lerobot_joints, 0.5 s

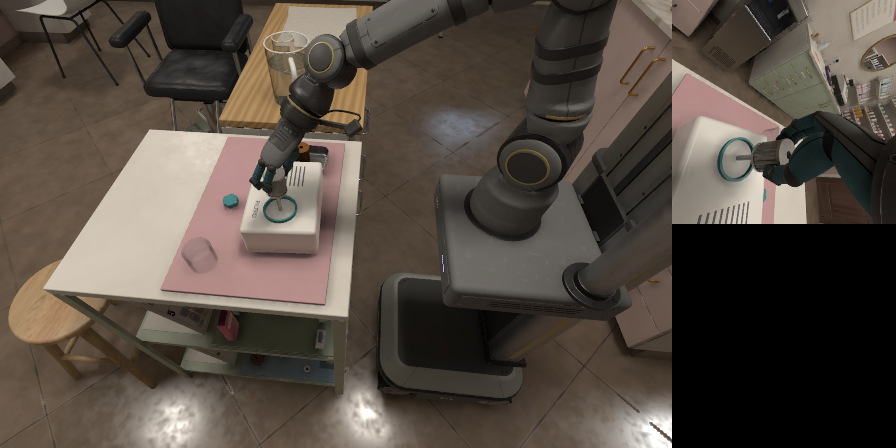R joints 34 7 34 115 40 31 -95, 503 52 182, 26 -15 -95, 55 83 1, 33, tips 13 17 105, 20 62 105, 5 63 105. Torso joints 498. Base. Camera 346 464 619, 7 -59 -80, -99 -10 -1
{"j1.pos": 34.4, "j2.pos": 7.5, "j3.pos": 33.6, "j4.pos": 114.8, "j5.pos": 40.3, "j6.pos": 31.0, "j7.pos": -94.5, "grip.pos": 41, "thumb_x.pos": 13.1, "thumb_y.pos": 17.0, "thumb_z.pos": 104.6, "index_x.pos": 20.4, "index_y.pos": 62.3, "index_z.pos": 105.3, "middle_x.pos": 4.8, "middle_y.pos": 63.0, "middle_z.pos": 105.2, "t1.pos": 497.6, "forward.pos": 0.0, "left.pos": 0.0, "turn_left.pos": 0.0}

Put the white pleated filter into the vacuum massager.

{"j1.pos": 35.1, "j2.pos": 14.1, "j3.pos": 35.4, "j4.pos": 118.3, "j5.pos": 45.4, "j6.pos": 22.7, "j7.pos": -103.6, "grip.pos": 22, "thumb_x.pos": 14.2, "thumb_y.pos": 30.1, "thumb_z.pos": 102.3, "index_x.pos": 18.9, "index_y.pos": 56.5, "index_z.pos": 104.4, "middle_x.pos": 5.5, "middle_y.pos": 57.2, "middle_z.pos": 104.0, "t1.pos": 497.6, "forward.pos": 0.0, "left.pos": 0.1, "turn_left.pos": 0.0}
